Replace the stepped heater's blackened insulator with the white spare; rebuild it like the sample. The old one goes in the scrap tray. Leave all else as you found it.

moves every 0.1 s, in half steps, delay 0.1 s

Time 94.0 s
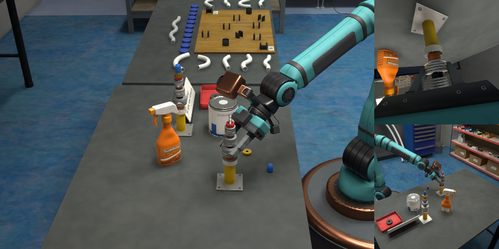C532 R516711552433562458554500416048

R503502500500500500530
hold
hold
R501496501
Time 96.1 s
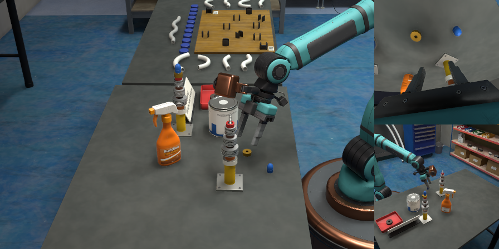C532 R533719578469591474564499423058

R510536557530492469500
R510538554528492469500
R508544543526492471500
R508544534525492474500
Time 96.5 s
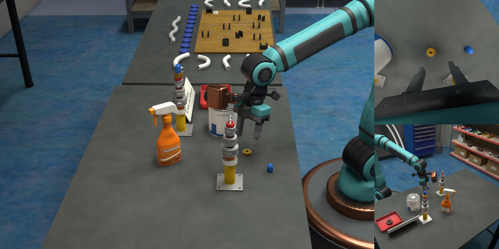C532 R534726588489599489568500426058

R505544521519494483500
R504540512511496489500
R504526505
R503510503501498499500
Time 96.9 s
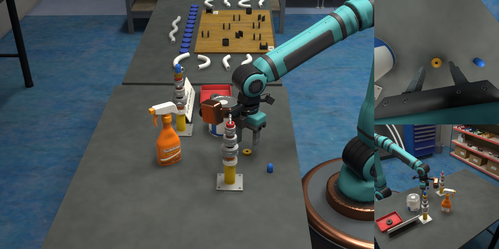C532 R535734591500600500570500429058

hold
hold
R500512500
R500524500
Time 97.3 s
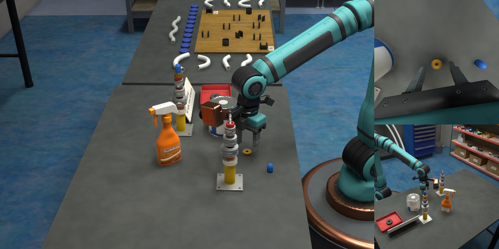C532 R535735591500600500571500429058

R500532500
R501530501
R501520501
hold
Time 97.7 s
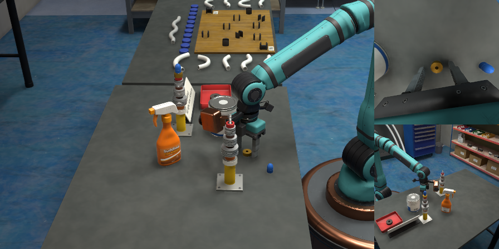C532 R535741591500600500571500429058

hold
hold
R503498500500500500460
R503498500500500500460
R501498501500500500460
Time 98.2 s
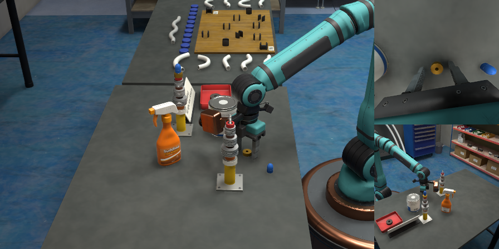C532 R535742591500600500571500429049

R501496501500500500472
hold
hold
hold
R500480500
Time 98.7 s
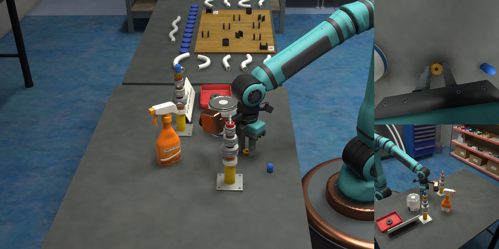C532 R535742591500600500571500429028

R500460497
R493430484500494500500
R488408470500484500500
R481396457500472500500
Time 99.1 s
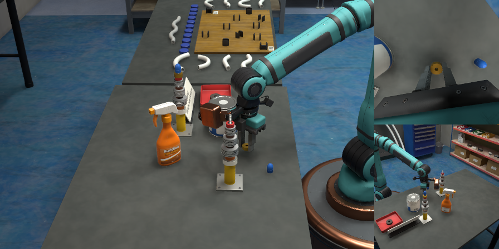C532 R534733590500600500572500431028

R480392451500464500500
R481390451500460500500
R484386453498460501500
R486384457498460501500
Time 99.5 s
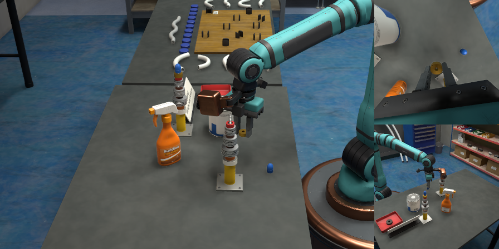C532 R530714581500600501586500449028

R487384457499460498500
R485386454499458498500
R480392448499458498500
R475400439500458500500
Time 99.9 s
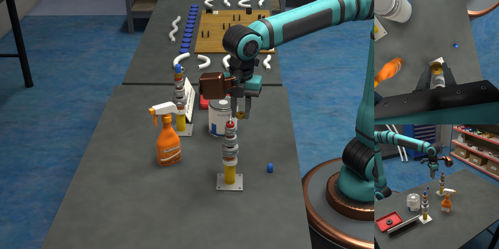C532 R527693573500600500596500473028

R471414431500460500500
R466434426500464500500
R466454431498472500500
R475480448498482500500
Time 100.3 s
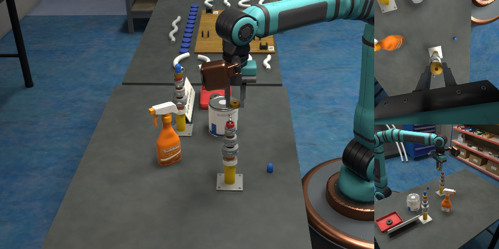C532 R522678560500600500600500498028

R485500468
R494506486500496500500
hold
hold
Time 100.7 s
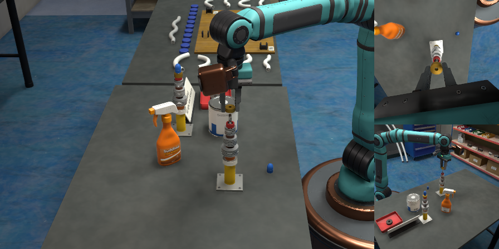C532 R519678554500600500600500504028

hold
hold
R502510504
R502522506
R502534504
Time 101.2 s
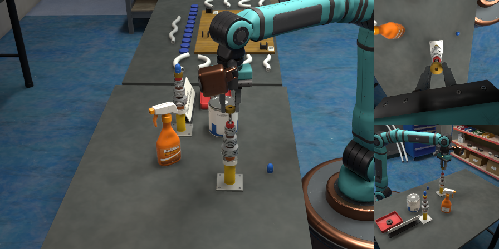C532 R519679554500600500600500504028

R502536504
R502534502
R502526504
R502514504
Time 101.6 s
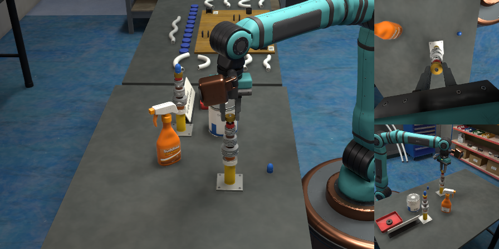C532 R519686554500600500600500504028

hold
hold
R502500504500544500500
R502500504500588500500
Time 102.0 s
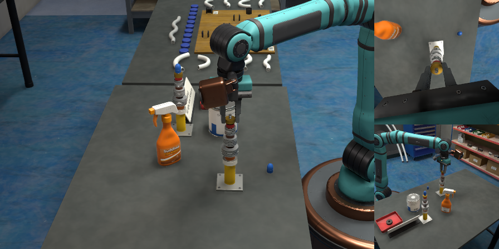C532 R519687554500600500600500503028

R502500504500618500500
R501500504500622500500
R502500504500624500500
R502500503502624499500
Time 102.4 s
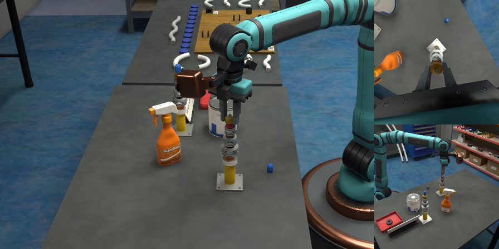C532 R519687554500600499578499437028

R502500504501624499500
R502500504501624498500
R503500503500624500500
R504500503500624500500
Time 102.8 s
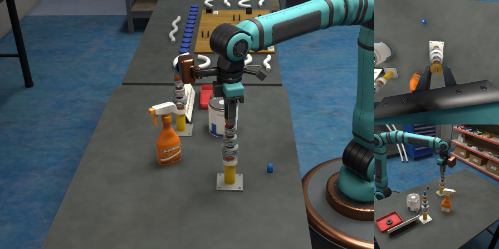C532 R518687554500600499510499401028

R504500502500624500500
R502500502500624498500
R503500501499624498500
R503500500499624498500
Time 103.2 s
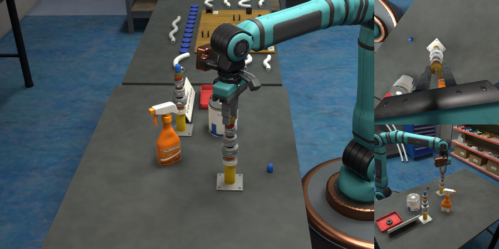C532 R518687554499600500437499423028

R501500501499624499500
R502500501499624497500
R502500501500624500500
R502500500500624500500
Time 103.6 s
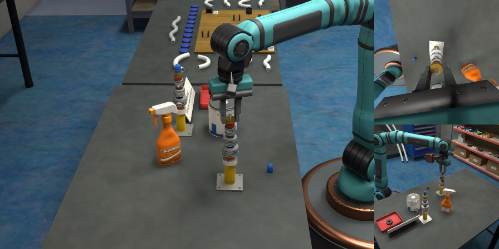C532 R519687554500600500400500490028

R502500500500624500500
R500500500498616500500
R500500500497580499500
hold
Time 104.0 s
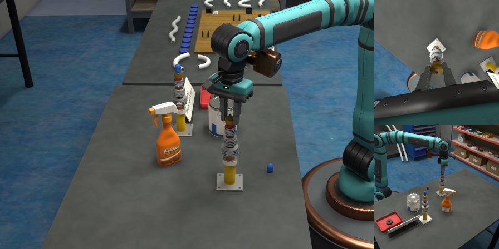C532 R519687554500600501420499561028

hold
R500500500500502500500
hold
hold
R500500500499494501512
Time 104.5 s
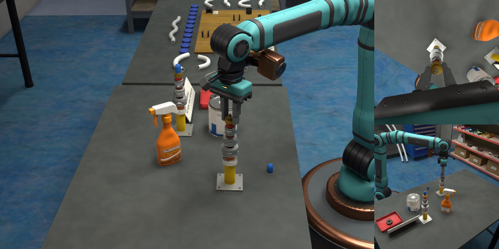C532 R519687554500600501426500568028

R500500500499480501500
R501500501500442500500
R503496503500404500500
R502496503500378500500
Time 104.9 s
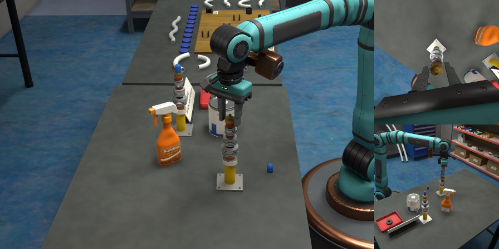C532 R518688554500600500418500557040

R501496502500370500500
R502496502500368500500
R502498502500370500500
R502498502500370502500
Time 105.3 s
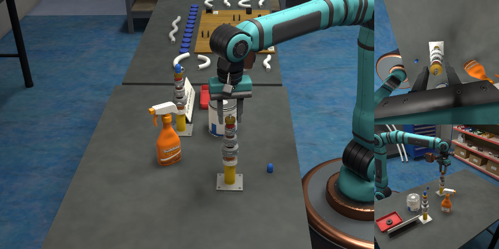C532 R519687554500600500402500481040

R501498503499370502500
R502496501499368502500
R503496503500368500500
R502496503500368500500
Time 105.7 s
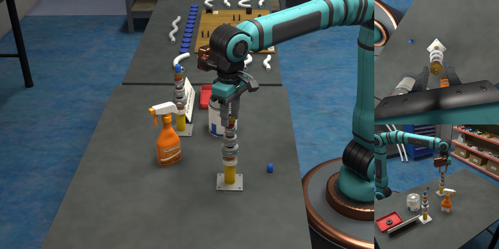C532 R519687554500600500449500414040

R502496501499370502500
R502496502498370502500
R502496502498370502500
R501498503500370500500
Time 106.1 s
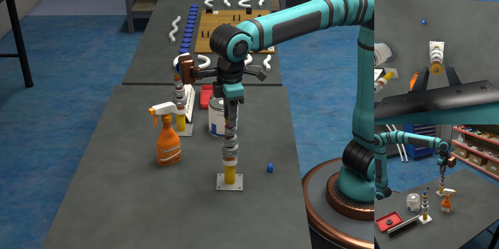C532 R519687554500600500529500404040

R501498503500370500500
R501498501500368500500
R502496503497368500500
R501496502497368499500
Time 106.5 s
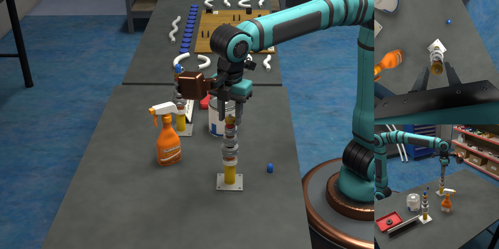C532 R519687554500600501591500458040

R503496504500370500500
R502498502500370500500
R502498502500370500500
R501498503499370497500
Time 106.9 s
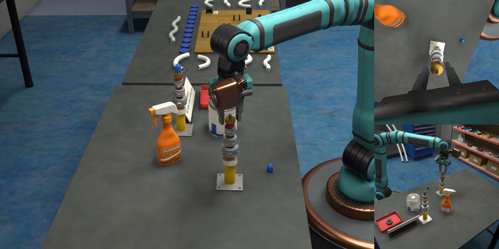C532 R519687554500600500592500539040

R502496501501370498500
R501496501500368500500
R501496502500372500500
R501498504499388498500
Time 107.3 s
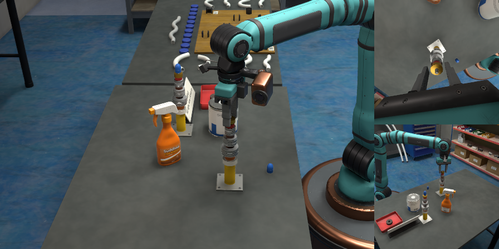C532 R519687554500600500533500594040

R502498502500412498460
R502498502500446500500
R502496502502480500500
R501496502502536501500
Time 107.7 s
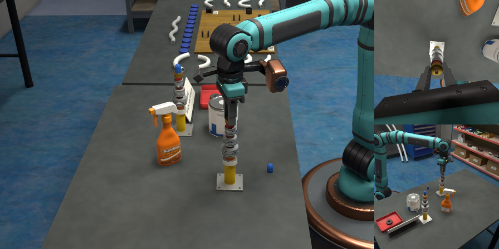C532 R519687554500600500474500597028

R501496502500588500500
R502496502500620500500
R502496502500628500500
R502498502500628500500
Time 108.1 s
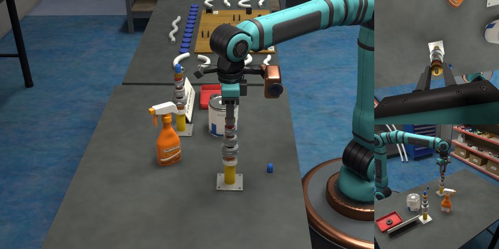C532 R519687554500600500515500599028

R503498501500628500500
R501498502500628500500
R501496501500628500500
R502496501500630500500
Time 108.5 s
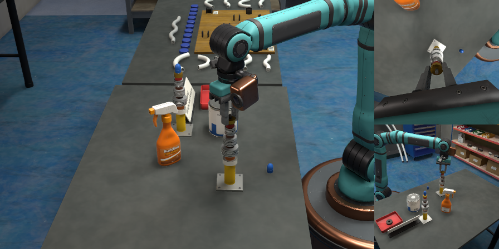C532 R519687554500600500583500556028

R502496501500630500500
R502496500500628500500
R502498502500628500500
R500498502500628500500
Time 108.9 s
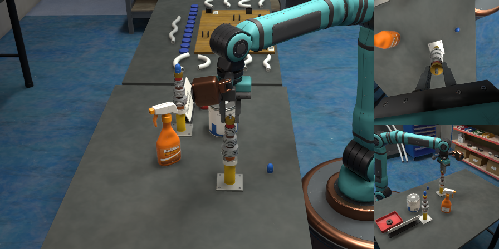C532 R519687554500600500597500478028

R501496502500630500500
R501498502500630500500
R500498500500628500500
R499498502500628500500
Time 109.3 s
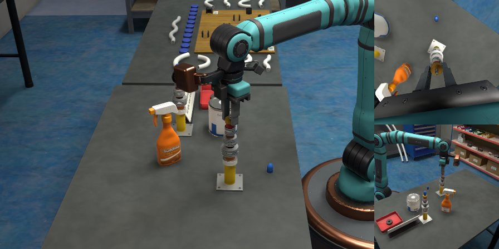C532 R519687554500600500550500413028

R499498502500628500500
R500496502500630500500
R500496502500628500500
R501496502500628500500
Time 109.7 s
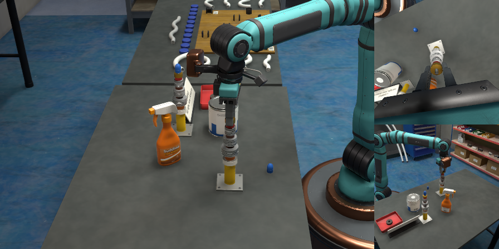C532 R519687554500600500470500404028

R499498503500628500500
R500498503500630500500
R500496503500630500500
R501498503500628500500
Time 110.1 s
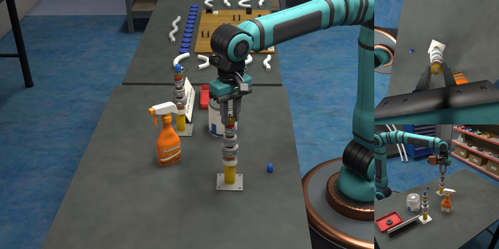C532 R519687554500600500410499457028

R501498504500628500500
R502498504500628500500
R501498504500622500500
R501496504500584500500
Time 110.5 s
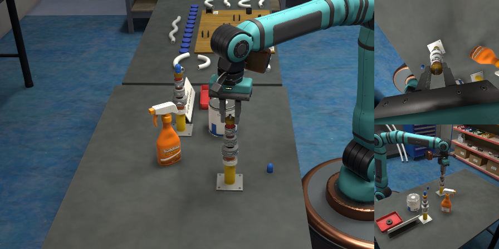C532 R519687554499600500407500537028

hold
hold
hold
hold
